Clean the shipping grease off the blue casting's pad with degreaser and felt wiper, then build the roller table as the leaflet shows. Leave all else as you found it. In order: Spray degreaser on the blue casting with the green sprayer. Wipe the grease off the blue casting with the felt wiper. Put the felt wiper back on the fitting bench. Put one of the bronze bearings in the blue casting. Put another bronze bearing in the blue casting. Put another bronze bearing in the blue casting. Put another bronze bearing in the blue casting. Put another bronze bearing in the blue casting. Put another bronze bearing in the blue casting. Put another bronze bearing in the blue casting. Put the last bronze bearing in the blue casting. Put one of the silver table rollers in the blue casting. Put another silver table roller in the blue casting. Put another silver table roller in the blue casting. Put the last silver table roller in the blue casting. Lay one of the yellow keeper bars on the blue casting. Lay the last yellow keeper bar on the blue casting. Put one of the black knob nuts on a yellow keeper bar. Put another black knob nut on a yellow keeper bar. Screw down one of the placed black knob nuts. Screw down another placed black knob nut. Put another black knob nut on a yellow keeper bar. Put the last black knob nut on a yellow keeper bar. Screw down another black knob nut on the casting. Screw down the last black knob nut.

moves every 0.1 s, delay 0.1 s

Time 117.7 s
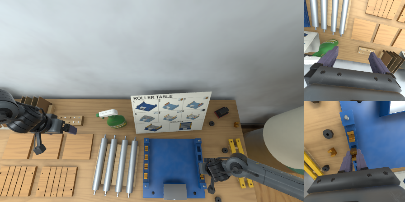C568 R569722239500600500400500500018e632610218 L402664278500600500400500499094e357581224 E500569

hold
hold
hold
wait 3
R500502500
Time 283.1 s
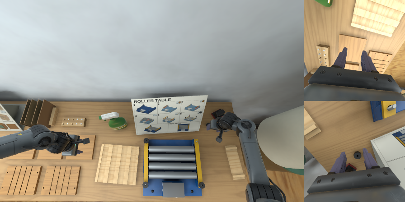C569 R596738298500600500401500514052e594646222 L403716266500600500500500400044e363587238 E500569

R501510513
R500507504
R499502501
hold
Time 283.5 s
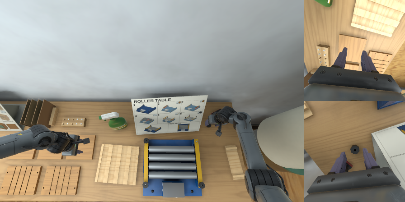C569 R597742305500600500400500507052e594643231 L403716265500600500500500400044e363588238 E500569

hold
hold
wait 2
R500504500500500500487
R500510500
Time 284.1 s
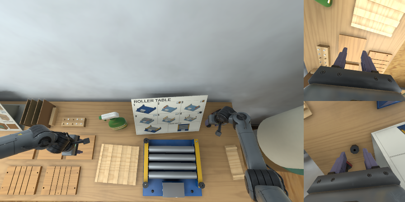C569 R597742305500600500400500507052e594643231 L403716265500600500500500400044e364587238 E500569

R499516500
R499519500
R499516500
R500510500
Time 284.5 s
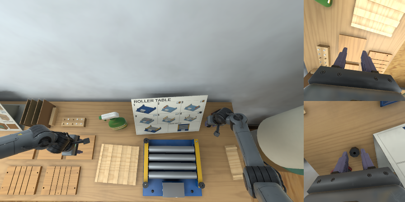C569 R596749305500600500400500507039e592643235 L403716265500600500500500400044e363588238 E500569

R500506500
R500503500
hold
hold
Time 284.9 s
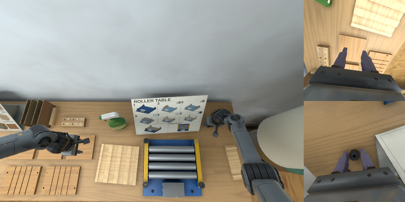C569 R596751305500600500400500507039e592642236 L403716265500600500500500400044e363588238 E500569

R500500500500500500479
hold
hold
hold
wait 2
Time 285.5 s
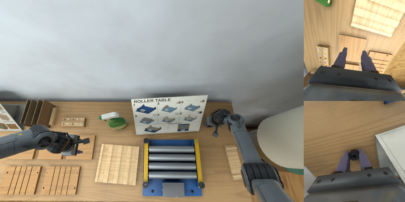C569 R596751305500600500400500507029e592642236 L403716265500600500500500400044e364588238 E500569

hold
hold
R500492500 L506501501500498501500
R500482498 L514502502500494501500
R501474484 L527503503500490500500
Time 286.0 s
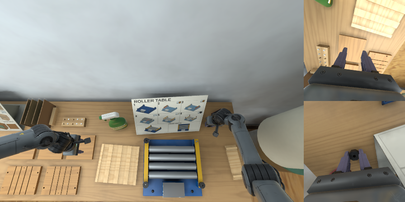C569 R596749305500600500400500507029e592643235 L405716266499600500503500400044e364588239 E500569

R500471469 L535503503500486500500
R501476455 L540504503500484500500
R500481450 L542505504500483500500
R494483448e504501448 L542504505500483500500
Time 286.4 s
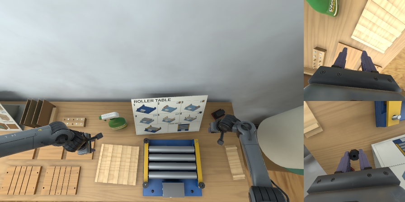C569 R596737288500600500400500507029e596646211 L423718268500600500527500404044e372596249 E500569

R487482452 L542504505500483500500
R473480467 L542504505500483500500e526517522
R459480484 L542504504500483500500
R452481501 L541504506501483500500
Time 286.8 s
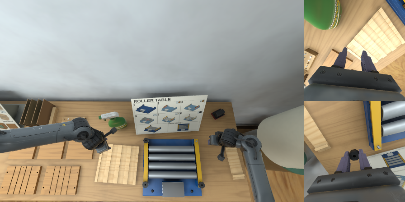C569 R588729273500600500400500507029e595646197 L439719269500600500548500413044e380602256 E500569

R454484510 L542505505500483500500
R467492511 L542504505500483500500
R480500507 L542504505500483500500
R492502502 L543505503500483500500
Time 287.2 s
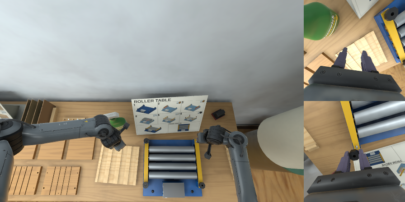C569 R570724277500600500400500507029e582651200 L460722272500600500572500430044e397613264 E500569

L542504504500483500500
L542504505500483500500
L542504505500483500500
L541504504500483500500
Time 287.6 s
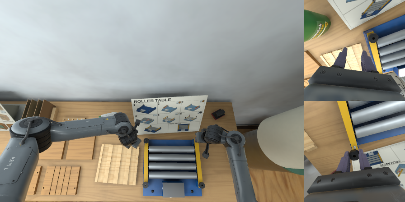C569 R570724277500600500400500507029e582650200 L477723274500600500586500449044e409619267 E500569

L537504504500485500500
L527503503501489500500
L518501502501493500500
R499500500 L508501500500497500500
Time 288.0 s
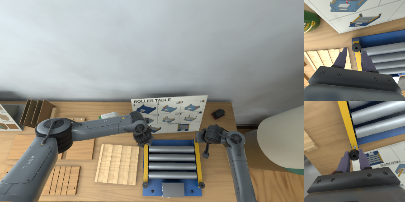C569 R570724277500600500400500507029e582650200 L491725276500600500594500467044e423624268 E500569

L502500501500499500500
hold
hold
L500500500
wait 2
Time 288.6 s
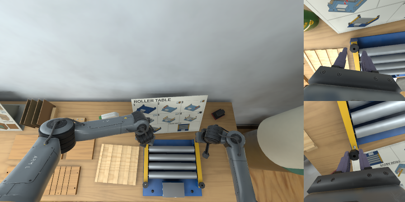C569 R570724277500600500400500507029e582650200 L492725276500600500595500469044e425625268 E500569

R499509500 L500504500
R499517500 L500509501500499500500
R501517500 L500515500
R501513500 L500518501
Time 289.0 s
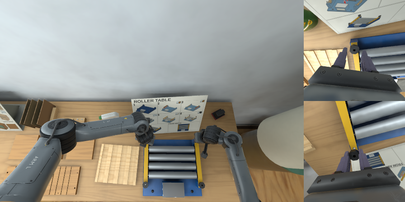C569 R570729277500600500400500507029e587649200 L492729276500600500595500470044e426626267 E500569

R500508500 L500516500
R500504500 L500511500500500500474
R500504500 L500506500
R500505500
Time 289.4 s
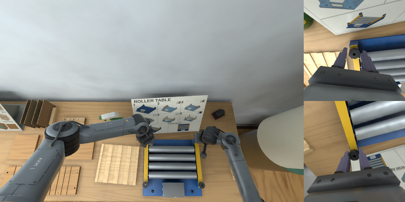C569 R570732277500600500400500507029e589648201 L492734276500600500595500470044e428628266 E500569

R500505500
R500505500 L500500500
hold
R500501500
